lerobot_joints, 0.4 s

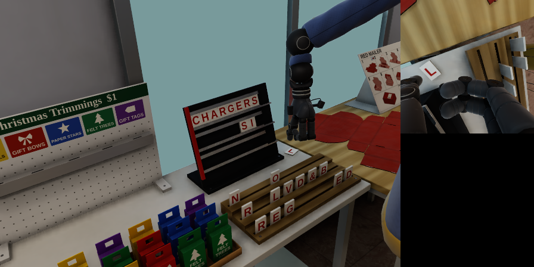R joints 88 61 -117 108 -65 0 -12, 600 -417 65, -14 9 -99, -83 53 17, 58, tips 0 -106 168, 15 -25 119, -15 -25 119. Torso joints 854. Camera 78 490 627, 69 -58 -43, -67 -74 -9
{"j1.pos": 88.0, "j2.pos": 60.6, "j3.pos": -116.5, "j4.pos": 107.6, "j5.pos": -65.2, "j6.pos": -0.1, "j7.pos": -12.3, "grip.pos": 38, "thumb_x.pos": 0.0, "thumb_y.pos": -105.9, "thumb_z.pos": 168.1, "index_x.pos": 15.2, "index_y.pos": -25.3, "index_z.pos": 119.3, "middle_x.pos": -15.2, "middle_y.pos": -25.3, "middle_z.pos": 119.2, "t1.pos": 853.7}

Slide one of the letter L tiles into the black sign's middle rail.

{"j1.pos": 89.7, "j2.pos": 59.6, "j3.pos": -118.6, "j4.pos": 104.9, "j5.pos": -64.2, "j6.pos": -2.2, "j7.pos": -28.8, "grip.pos": 38, "thumb_x.pos": 0.0, "thumb_y.pos": -105.8, "thumb_z.pos": 168.2, "index_x.pos": 15.2, "index_y.pos": -25.2, "index_z.pos": 119.4, "middle_x.pos": -15.2, "middle_y.pos": -25.3, "middle_z.pos": 119.1, "t1.pos": 854.0}
